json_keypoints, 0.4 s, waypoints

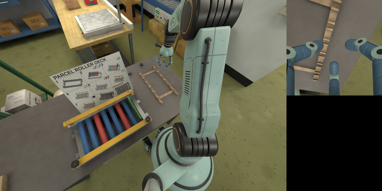R 454 -264 121, -1 0 -100, -25 -97 0, 42, tips 0 -29 146, 26 14 146, -25 14 147. Base. Head -31 60. Camera 30 176 645, 43 -26 -87, -51 -86 0
{"arm": {"points": [455.9, -264.4, 241.4, 461.9, -234.3, 121.3, 446.6, -294.1, 121.4], "thumb": [0.0, -28.5, 146.4], "index": [25.5, 14.0, 146.3], "middle": [-25.1, 14.4, 146.7]}, "base": [0.0, 0.0, 0.000], "head": [-0.539, 1.050]}

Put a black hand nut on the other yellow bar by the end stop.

{"arm": {"points": [538.2, -228.2, 223.5, 531.2, -199.1, 103.3, 544.9, -258.7, 103.7], "thumb": [0.0, -29.3, 145.8], "index": [25.7, 13.5, 146.5], "middle": [-25.3, 14.4, 146.7]}, "base": [0.0, 0.1, 0.000], "head": [-0.537, 1.050]}
